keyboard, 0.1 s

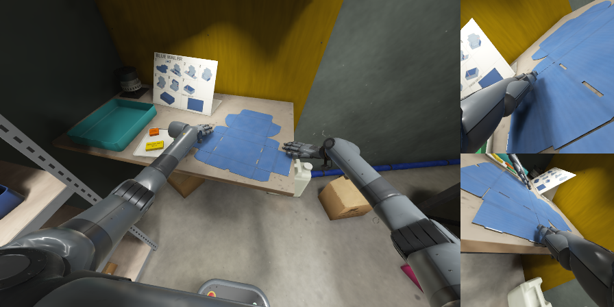R 335 635 518, -9 99 11, -61 -14 78, 29, tips 58 103 74, 33 142 96, 6 155 99, -22 144 97. L -154 635 655, 5 99 12, -34 13 -93, 30, tips 58 -103 74, 33 -143 96, 6 -155 98, -22 -145 96. Base. Head 8 48. Camera 1458, 0 74 67, 100 0 0

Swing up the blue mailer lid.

R> a1 s2 x2 L> r1 s3 k1 x2 middle 0 1 1
